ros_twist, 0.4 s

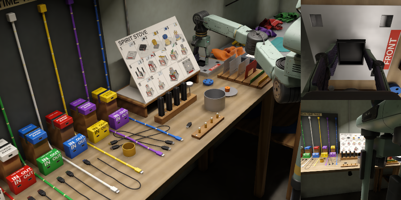R 841 -309 904, 0 0 -100, -100 0 0, 57. Base. Camera -184 1239 1703, 60 -64 -49, -76 -65 -8

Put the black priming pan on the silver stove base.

twist: {linear: {x: 0.000, y: -0.001, z: 0.000}, angular: {x: 0.00, y: 0.00, z: 0.00}}
gripper: {position: 0.072}
cmd_vel: {linear: {x: 0.000, y: 0.000}, angular: {z: 0.000}}
